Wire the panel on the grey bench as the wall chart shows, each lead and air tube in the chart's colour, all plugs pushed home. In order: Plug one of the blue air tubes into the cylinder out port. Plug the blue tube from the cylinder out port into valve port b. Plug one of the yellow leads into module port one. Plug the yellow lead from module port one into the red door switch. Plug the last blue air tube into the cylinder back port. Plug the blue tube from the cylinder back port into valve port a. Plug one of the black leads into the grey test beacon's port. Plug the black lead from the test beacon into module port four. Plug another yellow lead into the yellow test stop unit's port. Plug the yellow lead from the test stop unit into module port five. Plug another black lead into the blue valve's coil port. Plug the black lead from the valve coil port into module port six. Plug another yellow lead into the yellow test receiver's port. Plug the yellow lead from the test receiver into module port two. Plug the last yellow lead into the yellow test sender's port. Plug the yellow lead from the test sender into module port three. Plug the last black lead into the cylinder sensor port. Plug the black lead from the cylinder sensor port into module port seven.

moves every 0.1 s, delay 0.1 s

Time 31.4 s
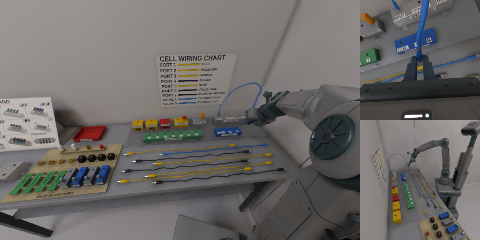C538 R591601381494582558599512493011e556525274 E514537

R505528539514492492500
R498533541511493494500
R497534540508495496500
R496531533506497497500
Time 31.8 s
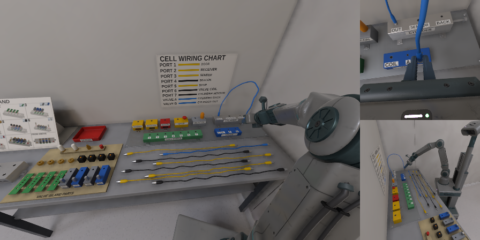C538 R596611395494571570600502506011e565529284 E514537

R496526525
R497517514
R497511507
R498504502
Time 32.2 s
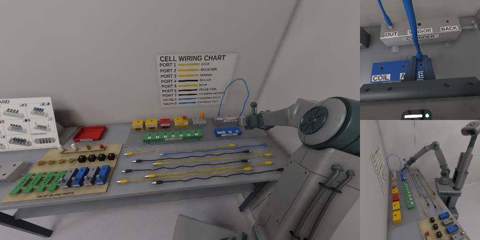C538 R595622406494567574600499509011e573535293 E514537

hold
hold
hold
hold
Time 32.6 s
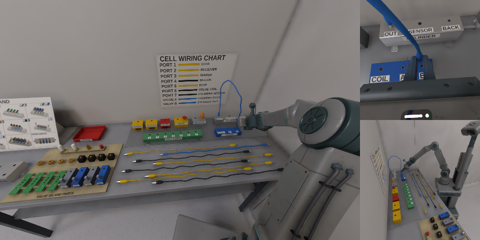C538 R594623407494567574600499509011e574535294 E514537

hold
hold
hold
hold
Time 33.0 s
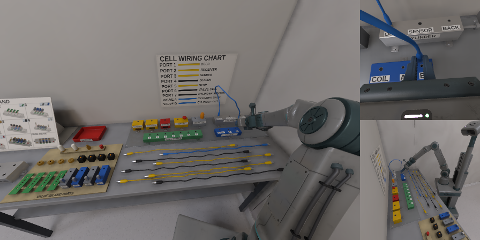C538 R594623407494567574600499509011e574535293 E514537

hold
hold
hold
hold
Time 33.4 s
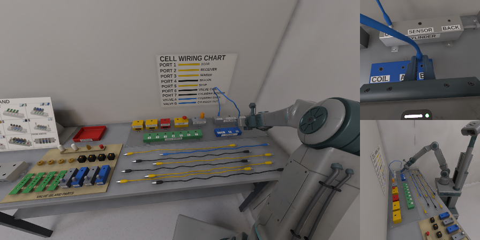C538 R594623407494567574600499509011e574535293 E514537

hold
hold
hold
hold
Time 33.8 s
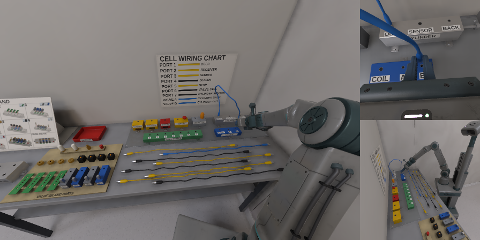C538 R594623407494567574600499509011e574535293 E514537

hold
hold
hold
R500501500
R501503499501499500500
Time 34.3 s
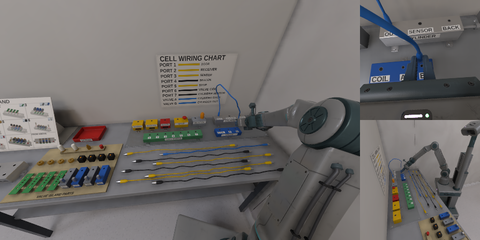C538 R594623407494567574600499509011e574535293 E514537

R501505498502500499500
R502505498502500499500
R500505498
R501505499
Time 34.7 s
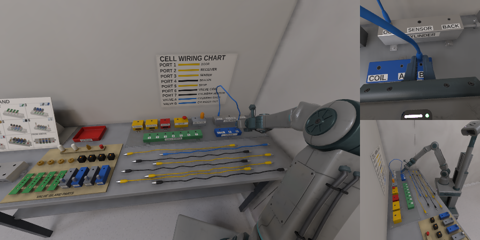C538 R595625406494566575600498510011e577536293 E514537

R501506499
R500506500
R500506500e509504500
R500506500
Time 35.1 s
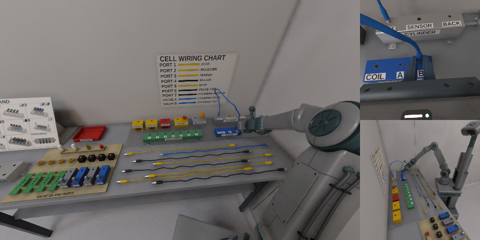C538 R595627406494566575600498510011e579537293 E514537

R500506500
R499506500
R500508500
R500509500
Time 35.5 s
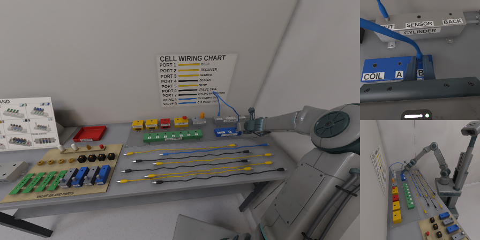C538 R595629406494565576600498510011e583538293 E514537

R500510500
R500511500
R500513500
R501515500
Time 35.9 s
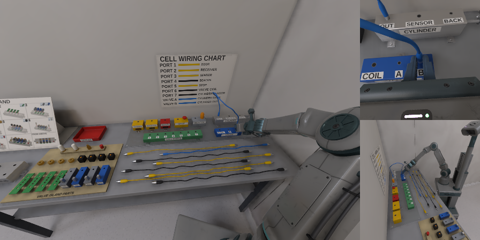C537 R595630406494564576599498510011e586539292 E514537

R500515500
R500515500
R500518500
R500501501499500500500
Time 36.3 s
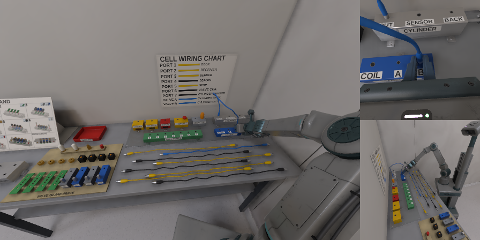C537 R595631407494563577599498510011e590541292 E514537

R500500500498500500500
hold
hold
hold
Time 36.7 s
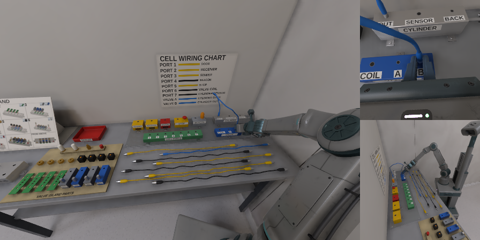C538 R595631406494565576599498510011e587540292 E514537

hold
R500498500499501500500
R500497499
R500497499499500500500
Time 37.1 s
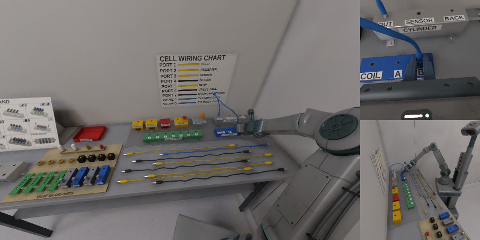C538 R595631406494565575600498509011e586540292 E514537

hold
hold
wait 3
R500498499
R500499499
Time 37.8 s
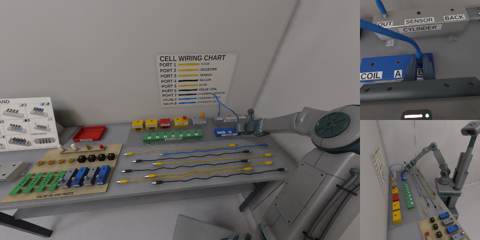C538 R595631406494566575600498510011e584539293 E514537

R500501499
R501502499
R501504500
R501505500
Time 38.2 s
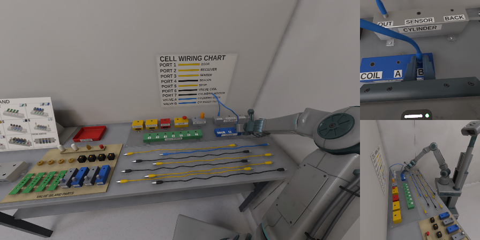C538 R595632406494565575600498510011e585540293 E514537

R501507500
R501508500
R501510500
R501511500
